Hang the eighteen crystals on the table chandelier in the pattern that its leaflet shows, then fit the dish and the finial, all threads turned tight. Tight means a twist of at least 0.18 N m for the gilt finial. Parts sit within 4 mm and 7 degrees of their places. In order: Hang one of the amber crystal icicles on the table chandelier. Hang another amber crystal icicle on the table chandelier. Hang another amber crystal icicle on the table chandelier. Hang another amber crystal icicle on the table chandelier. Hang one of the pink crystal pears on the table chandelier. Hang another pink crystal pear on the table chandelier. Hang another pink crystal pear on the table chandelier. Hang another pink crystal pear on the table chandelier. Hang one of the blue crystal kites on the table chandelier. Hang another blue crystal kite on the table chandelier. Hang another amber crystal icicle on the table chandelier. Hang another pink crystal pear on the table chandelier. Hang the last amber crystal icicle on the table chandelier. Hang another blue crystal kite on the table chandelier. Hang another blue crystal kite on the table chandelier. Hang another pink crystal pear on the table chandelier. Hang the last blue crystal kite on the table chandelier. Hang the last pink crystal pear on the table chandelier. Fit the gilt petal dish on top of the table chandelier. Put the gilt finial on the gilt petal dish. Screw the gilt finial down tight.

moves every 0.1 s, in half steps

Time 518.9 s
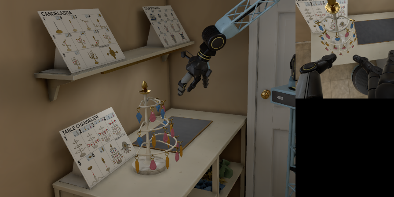C515 R539591627459585533563500578049t500463675i530625657m500535678r470625657e666471597

hold
hold
hold
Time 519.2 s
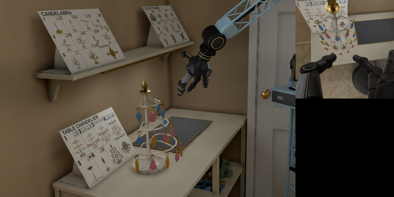C515 R539591627459585533563500578049t500463675i530625657m500535678r470625657e666471597

done
